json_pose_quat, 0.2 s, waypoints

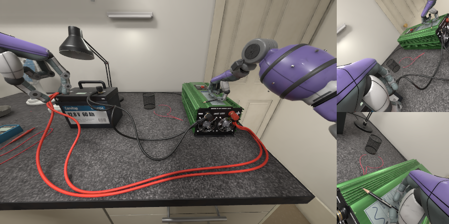R 678 -215 155, 1 0 -100, 90 43 1, 8, tips 17 30 106, 18 63 108, 6 43 75, -10 41 66. L 456 272 263, 20 0 -98, -89 42 -18, 24, tips 15 -28 124, 24 -66 125, 6 -67 126, -10 -40 66. Base. Head 0 29. Camera 201 0 349, 88 0 -48, 0 -100 0
{"right": {"position": [0.678, -0.215, 0.155], "rotation": [0.004, 0.532, 0.847, 0.005], "gripper": 0.008, "thumb": [0.017, 0.030, 0.106], "index": [0.018, 0.063, 0.108], "middle": [0.006, 0.043, 0.075], "ring": [-0.010, 0.041, 0.066]}, "left": {"position": [0.456, 0.272, 0.263], "rotation": [0.085, -0.535, 0.839, -0.055], "gripper": 0.024, "thumb": [0.015, -0.028, 0.124], "index": [0.024, -0.066, 0.125], "middle": [0.006, -0.067, 0.126], "ring": [-0.010, -0.040, 0.066]}, "base": [0.000, 0.000, 0.000], "head": [0.000, 0.498]}

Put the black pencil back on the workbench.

{"right": {"position": [0.677, -0.215, 0.154], "index": [0.018, 0.064, 0.108], "ring": [-0.010, 0.041, 0.067]}, "left": {"thumb": [0.016, -0.028, 0.124], "middle": [0.007, -0.067, 0.125], "ring": [-0.010, -0.040, 0.065]}}
